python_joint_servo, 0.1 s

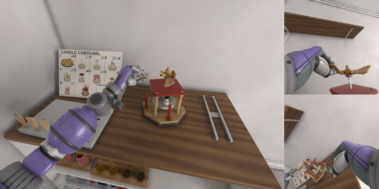R joints 1 58 38 85 139 -58 3, 437 -456 1019, 32 93 -18, 95 -33 1, 15, tips 15 26 125, 15 68 126, 7 43 74, -10 41 66. L joints 59 30 -30 93 123 -2 -57, 666 81 1054, 66 -69 -30, -50 -10 -86, 0, tips 15 -36 125, 24 -50 126, 6 -52 125, -10 -42 57. Torso joints 418. Base. Head 9 36. Camera 177 13 1315, 80 12 -59, 15 -99 0
right.servo_j([0.009, 1.010, 0.656, 1.480, 2.431, -1.015, 0.047])
right.gripper.move(0.015)
right.move_thumb(0.015, 0.026, 0.125)
right.move_index(0.015, 0.068, 0.126)
right.move_middle(0.007, 0.043, 0.074)
right.move_ring(-0.010, 0.041, 0.066)
left.servo_j([1.031, 0.515, -0.524, 1.615, 2.154, -0.039, -0.987])
left.gripper.move(0.000)
left.move_thumb(0.015, -0.036, 0.125)
left.move_index(0.024, -0.050, 0.126)
left.move_middle(0.006, -0.052, 0.125)
left.move_ring(-0.010, -0.042, 0.057)
torso.move(0.418)
base.move(0.000, 0.000, 0.000)
head.move(0.155, 0.633)

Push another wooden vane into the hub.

right.move_thumb(0.015, 0.025, 0.125)
right.move_ring(-0.010, 0.041, 0.065)
left.servo_j([1.036, 0.479, -0.522, 1.593, 2.136, -0.034, -0.997])
left.move_thumb(0.015, -0.046, 0.122)
left.move_index(0.023, -0.047, 0.124)
left.move_middle(0.006, -0.048, 0.123)
